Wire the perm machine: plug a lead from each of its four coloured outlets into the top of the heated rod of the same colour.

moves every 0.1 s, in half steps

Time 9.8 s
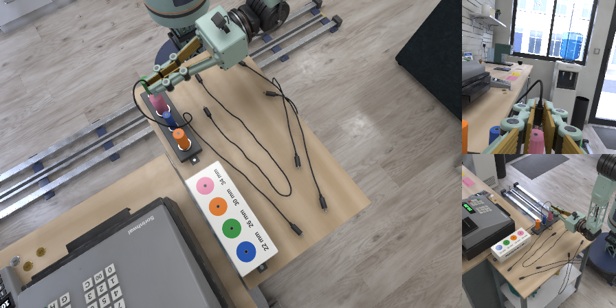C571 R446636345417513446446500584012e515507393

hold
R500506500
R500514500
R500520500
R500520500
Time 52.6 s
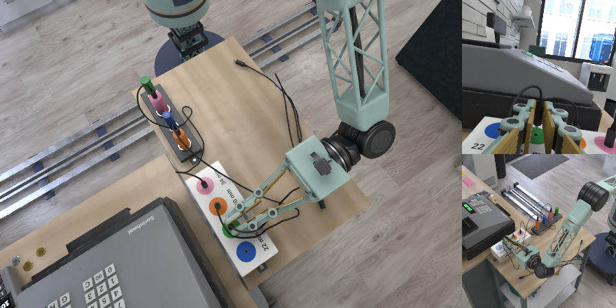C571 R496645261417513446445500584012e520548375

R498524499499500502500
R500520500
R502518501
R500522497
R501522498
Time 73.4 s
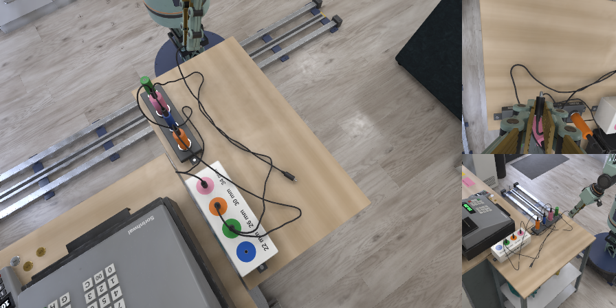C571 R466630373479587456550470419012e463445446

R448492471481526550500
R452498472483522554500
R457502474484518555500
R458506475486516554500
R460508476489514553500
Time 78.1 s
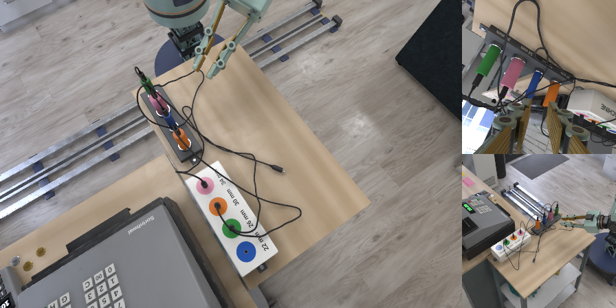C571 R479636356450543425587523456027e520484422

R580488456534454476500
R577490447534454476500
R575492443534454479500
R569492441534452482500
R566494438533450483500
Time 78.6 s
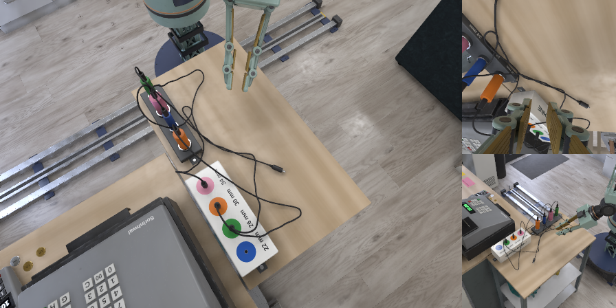C571 R497634345483567428598517493027e494463428

R562496437532450488500
R559496434530450489500
R556498432529448493500
R550500432528448498500
R550500429526448501500
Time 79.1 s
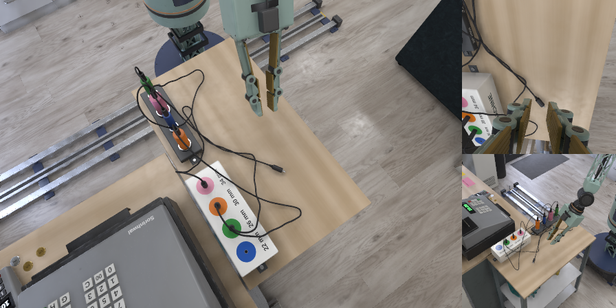C571 R514635328514586451590509542027e476460423

R547502427524450502500
R547502424523450507500
R556498419522450511500
R548512423520450514500
R537530423520454514500
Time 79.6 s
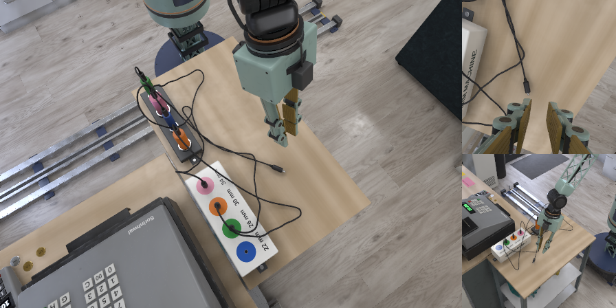C571 R524638311520595476566505575027e475471406

R524536431517460514500
R511540441515466513500
R498538459509476511500
R491532471506486508500
R492520488
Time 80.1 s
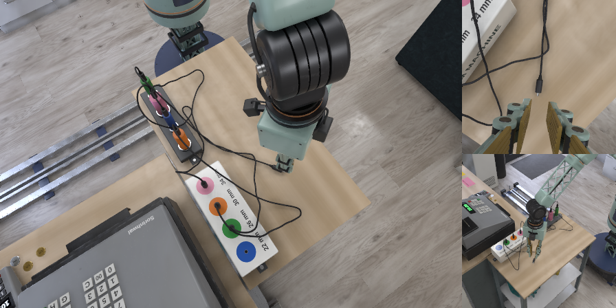C571 R527647298512599495543499590027e481490389

hold
hold
hold
R488522505500500500500
R478544510
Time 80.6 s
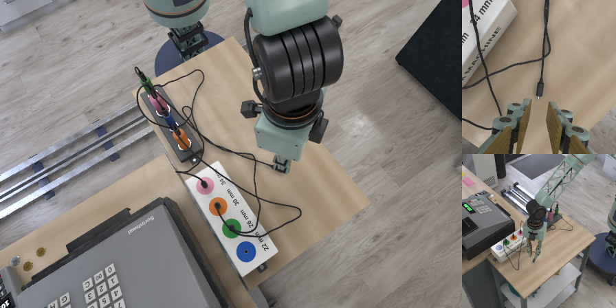C571 R525650299512599495543500590027e481491388

R475566510
R480572512
R486566507
R493552502
R499532502
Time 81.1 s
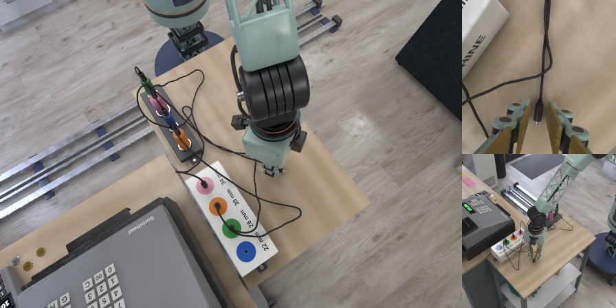C571 R521666300512599495543499590027e481497382

R500522500
hold
hold
R500502500500498500473
hold
R500502500500500500500
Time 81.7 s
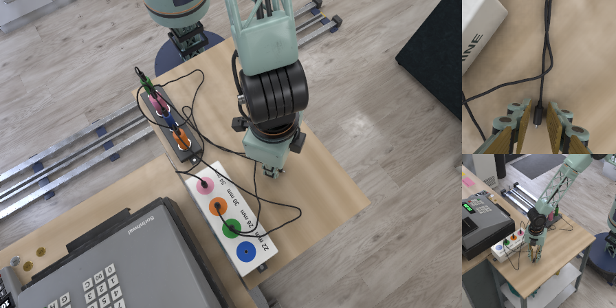C571 R521667300512599495542500591024e481499381

hold
hold
hold
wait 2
R500478497497496503500
R501454496495488506500
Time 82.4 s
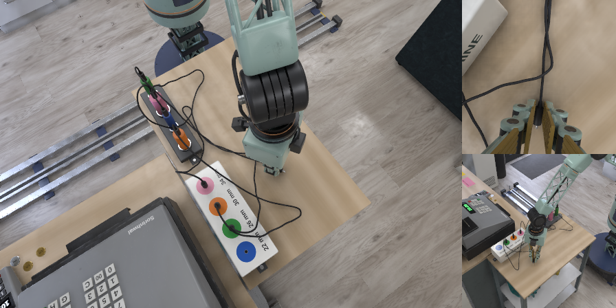C571 R521667300512599494542501591012e481498382

R502430489495476515500
R503428479495468525500
R502430467494462534500
R500434457492460540500
R500446450491460545500
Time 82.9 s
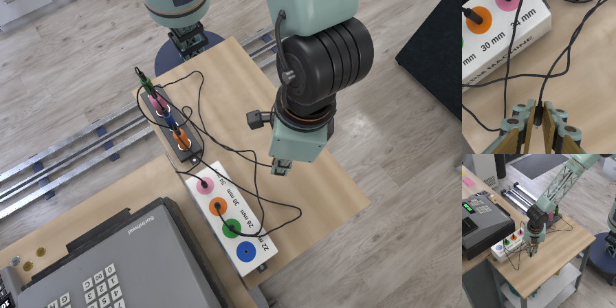C571 R521648294494599490513511599012e487493388

R497456448490464549500
R497462445488466551500
R496470444487468552500
R494478442484472555500
R491484443485474558500
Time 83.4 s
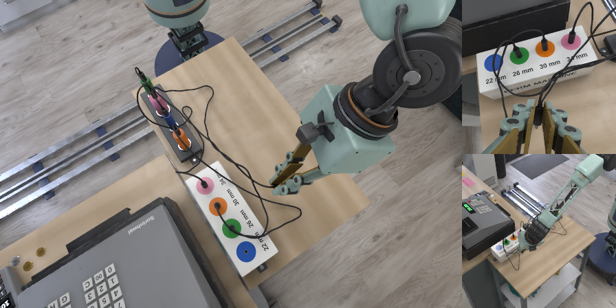C571 R520639280460589476478516596012e502504388

R490490441483476559500
R485496440483478559500
R484500439482480561500
R478504436481482562500
R472514434479484561500
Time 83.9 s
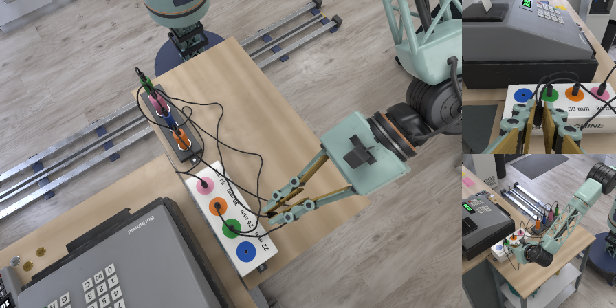C571 R517637266432562460456510589012e518527383

R465518436478486560500
R460522442479488556500
R459524449480490548500
R461524459484494537500
R467520471490496523500
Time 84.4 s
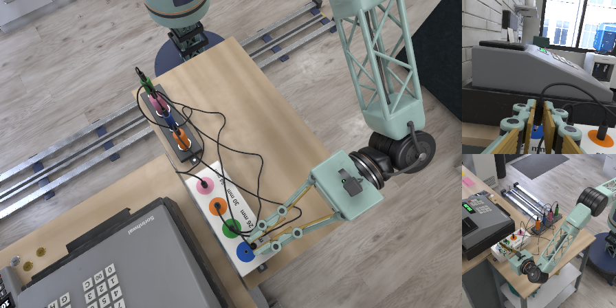C571 R508642252418521447447502584012e523557374

R479512485495498512500
hold
hold
hold
R500510500
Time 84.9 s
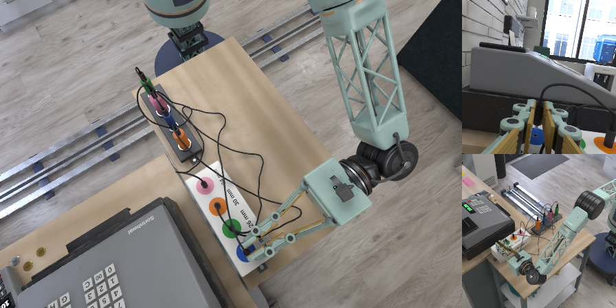C571 R504644249417513446445500584012e522561372

R500518500
R500522500
R500520500
R500520500
R500520500
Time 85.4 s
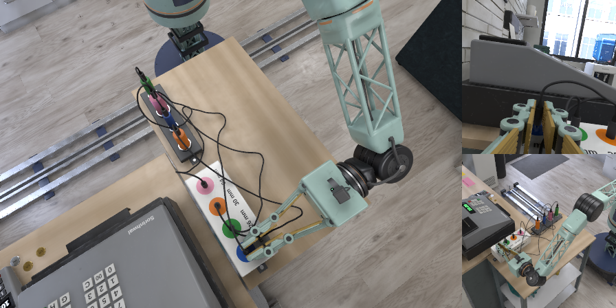C571 R504648249417513446446500584012e523565372

R500522500
R500522500
R500518500
hold
hold
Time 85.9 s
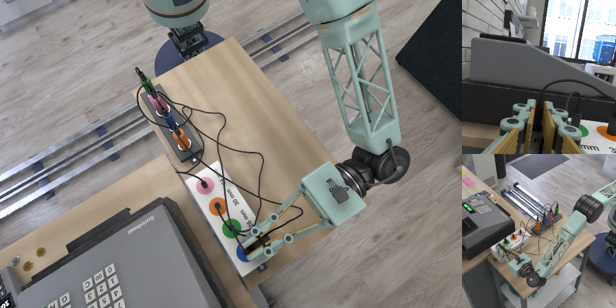C571 R504649249417512446446500584012e523567371

R500510500
R500502500503500497514
hold
hold
hold
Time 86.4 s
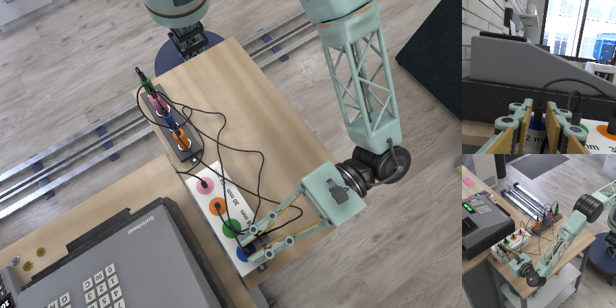C571 R504650249417513446446500584027e523566372

R500498500
hold
hold
hold
R516496511502496501500
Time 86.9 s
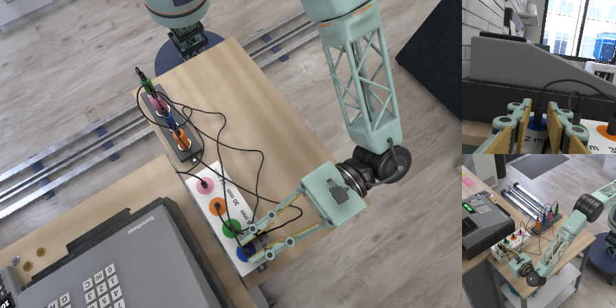C571 R504649249417513446446500584027e523565372

R537492524503494503500
R563482541503494503500
R575474548
R582460555
R585450554500504500500
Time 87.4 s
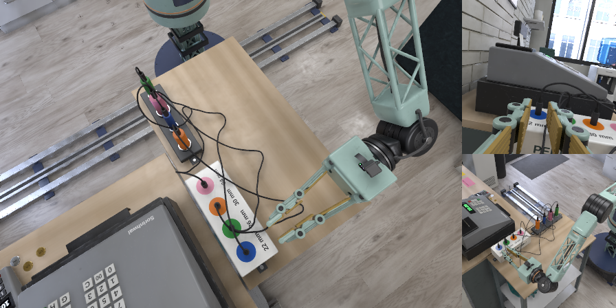C571 R522643260419513443442498581027e531559380

R576444547498506499500
R561442536498508499500
R536450523498506499500
R518460513496504499500
R506476505
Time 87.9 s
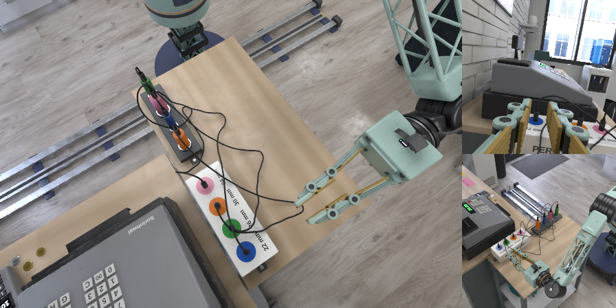C571 R533630268417513445445500584027e538553387

hold
R500500500
hold
hold
hold
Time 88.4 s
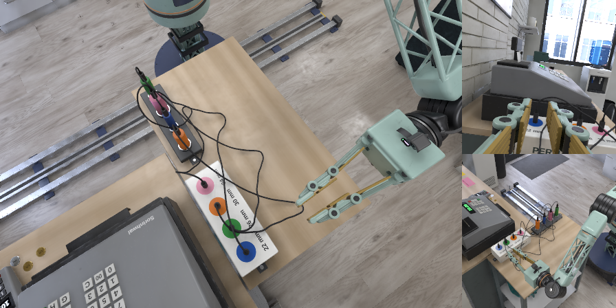C571 R533630268417513446445500584027e538553387

hold
hold
hold
hold
hold
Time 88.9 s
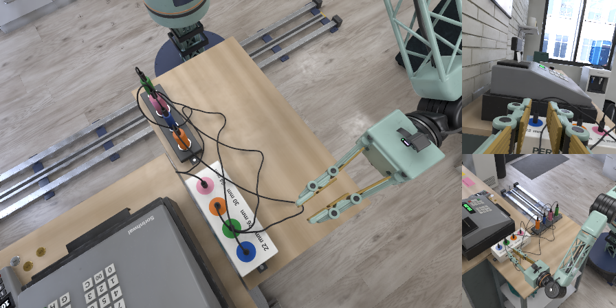C571 R533630268417513446445500584027e538553387

done
